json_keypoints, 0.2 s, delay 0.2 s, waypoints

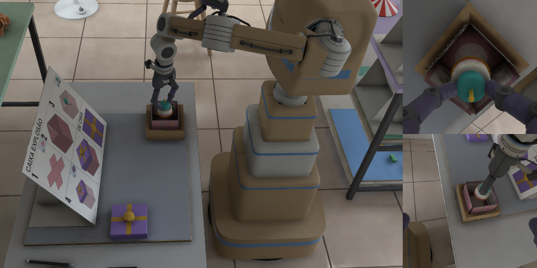R 335 -40 300, 33 66 -68, 94 -27 20, 126, tips 0 -74 146, 0 74 147. L 468 106 127, 0 0 -100, -70 -71 0, 26, tips 0 23 145, 0 -20 146. Base. Camera 457 1239 1203, -7 -67 -73, -100 6 5
{"right": {"points": [295.1, -118.4, 381.2, 266.3, -20.2, 285.0, 403.8, -59.3, 314.8], "thumb": [0.0, -74.4, 146.1], "index": [0.0, 73.6, 146.7]}, "left": {"points": [468.4, 106.1, 247.1, 452.1, 90.0, 127.1, 484.3, 122.5, 127.1], "thumb": [0.0, 22.8, 145.4], "index": [0.0, -19.6, 146.0]}, "base": [0.0, 0.0, 0.000]}

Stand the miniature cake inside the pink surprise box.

{"right": {"points": [294.9, -118.9, 381.2, 266.2, -20.7, 284.9, 403.8, -59.8, 314.9]}, "left": {"points": [467.6, 105.8, 195.5, 456.6, 94.9, 75.5, 478.5, 116.9, 75.5], "thumb": [0.0, 12.3, 142.0], "index": [0.0, -4.9, 140.9]}, "base": [0.0, -0.3, 0.001]}
